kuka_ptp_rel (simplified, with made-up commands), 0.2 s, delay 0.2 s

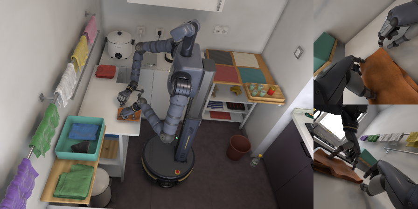R joints 69 23 -146 79 -95 -60 172, 464 -14 29, 30 68 -67, 26 61 75, 7, tips 15 31 124, 15 63 125, 6 43 74, -10 40 66, -21 39 60. L joints 6 25 -49 115 -11 -78 59, 408 97 18, 1 0 -100, -100 -6 -1, 66, tips 15 6 124, 21 -107 124, 7 -43 74, -10 -40 66, -21 -40 59. Torso joints 849. Base. Camera 253 1202 1370, -4 -69 -73, -99 -5 9

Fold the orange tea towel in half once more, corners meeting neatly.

R: PTP_REL {A1 -1.63, A2 1.84, A3 3.51, A4 1.50, A5 0.93, A6 2.23, A7 -2.80}
L: PTP_REL {A1 0.09, A2 -0.05, A3 0.02, A4 -0.20, A5 0.07, A6 0.11, A7 -0.02}
L: GRIP(62.8)
L: SET_index({index_x -0.1, index_y 3.0, index_z 0.9})
